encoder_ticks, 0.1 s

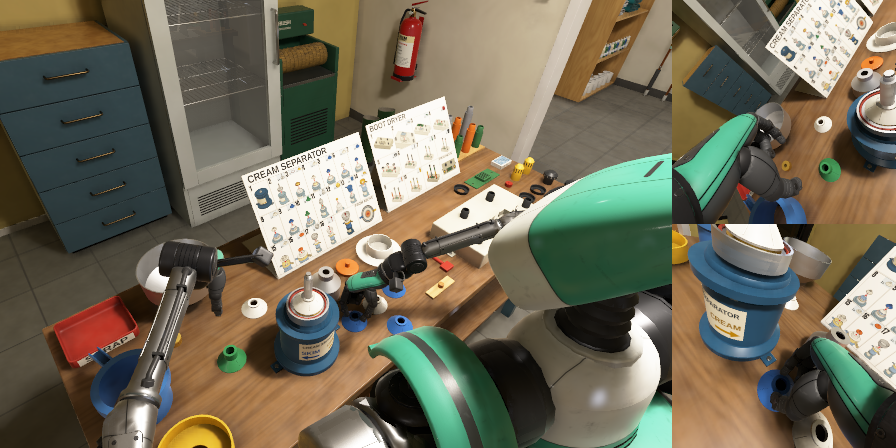R joints 94 23 -115 92 80 -24 30, 483 81 760, -20 17 -96, 64 77 0, 15, tips 15 25 124, 15 66 125, 7 44 66, -10 41 59, -22 41 54. L joints 79 102 -64 122 87 -56 15, 459 393 980, 0 0 -100, -99 14 0, 36, tips 15 -11 125, 15 -82 125, 6 -43 74, -10 -40 66, -22 -39 60. Torso joints 217. Camera -80 401 1586, 70 -31 -64, -36 -93 6
3119,2307,741,3090,2956,1781,2384,15,15,25,124,15,66,125,7,44,66,-10,41,59,-22,41,54,2947,3209,1316,3434,3042,1409,2223,36,15,-11,125,15,-82,125,6,-43,74,-10,-40,66,-22,-39,60,217

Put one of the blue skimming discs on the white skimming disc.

3128,2310,743,3099,2959,1775,2387,0,15,28,123,15,63,124,7,44,66,-10,42,59,-21,41,54,2947,3210,1316,3434,3042,1409,2223,37,15,-11,124,15,-82,125,6,-43,74,-10,-40,66,-21,-39,60,217
